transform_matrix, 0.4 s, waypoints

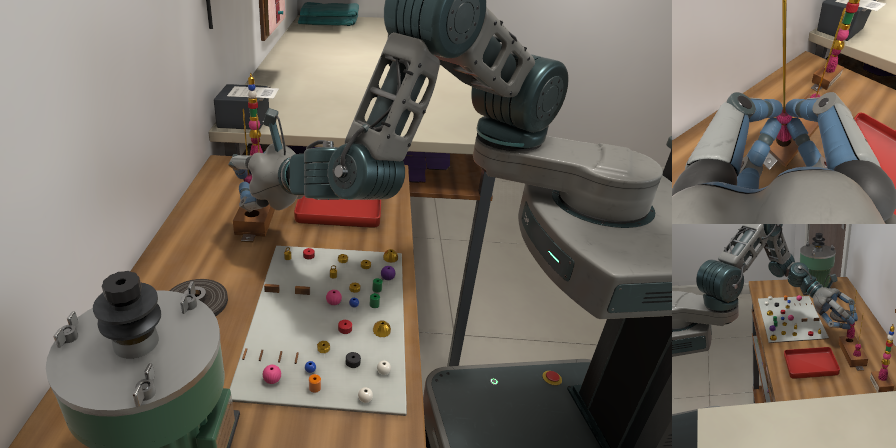R 645 -156 111, 48 -77 -41, -75 -13 -65, 16, tips 0 -16 157, 16 0 157, 0 19 158, -19 0 158. Base. Camera 571 719 555, -8 -84 -53, -100 9 1
matrix: -0.449 -0.750 0.485 0.645 -0.619 -0.130 -0.775 -0.156 0.645 -0.648 -0.406 0.111; gripper: 0.016; thumb: 0.000 -0.016 0.157; index: 0.016 0.000 0.157; middle: 0.000 0.019 0.158; ring: -0.019 0.000 0.158
base: 0.000 0.000 0.000

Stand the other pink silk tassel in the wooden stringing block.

matrix: -0.448 -0.751 0.485 0.645 -0.620 -0.130 -0.774 -0.154 0.644 -0.648 -0.407 0.104; gripper: 0.001; thumb: 0.000 -0.014 0.156; index: 0.010 0.002 0.154; middle: -0.001 0.012 0.155; ring: -0.012 0.002 0.155
